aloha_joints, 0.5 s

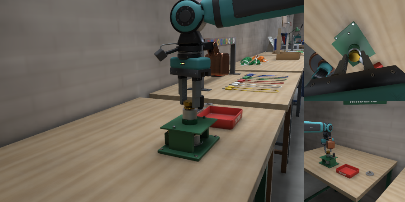R joints 13 3 94 0 82 124, 680 -140 132, 1 0 -100, 68 -73 0, 40. Camera 678 568 302, 15 -96 -23, -99 -14 -5
[0.224, 0.059, 1.635, 0.005, 1.436, 2.168, 0.36]

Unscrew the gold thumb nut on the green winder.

[0.223, 0.062, 1.633, 0.001, 1.442, 2.615, 0.36]
